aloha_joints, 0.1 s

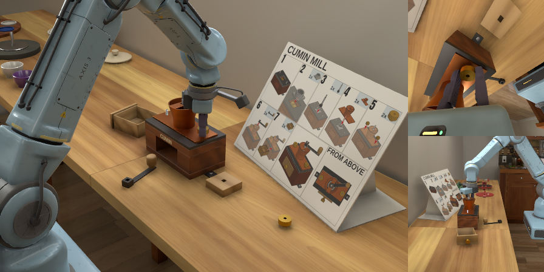R joints -8 29 7 104 -19 54 -135, 540 114 115, 0 0 -100, -67 -74 0, 28. Torso joints 515. Base. Camera -148 -772 672, 55 70 -45, 79 -61 1
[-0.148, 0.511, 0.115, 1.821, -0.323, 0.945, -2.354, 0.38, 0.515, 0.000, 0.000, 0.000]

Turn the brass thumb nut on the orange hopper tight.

[-0.198, 0.511, 0.057, 1.820, -0.284, 0.942, -2.146, 0.00, 0.515, 0.000, 0.000, 0.000]
